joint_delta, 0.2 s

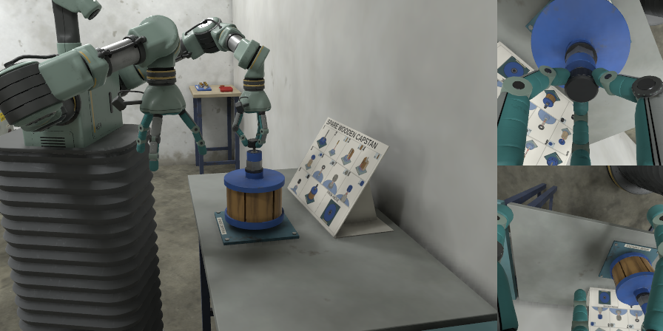R joints 115 63 -90 118 -117 131 100, 384 -320 327, 0 0 -100, 0 100 0, 142, tips 0 -82 147, 71 41 147, -71 41 147. L joints 117 10 -116 80 147 -91 98, 537 28 267, 0 0 -100, -98 -19 0, 28, tips 0 22 146, 18 -10 146, -19 -10 146. Torso joints 380. Base. Camera 678 -1242 599, -12 95 -30, 99 12 0

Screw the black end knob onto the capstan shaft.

R500500500501500500500500 L506504504498510493498485t500475487i473519481m528520480 B500500500
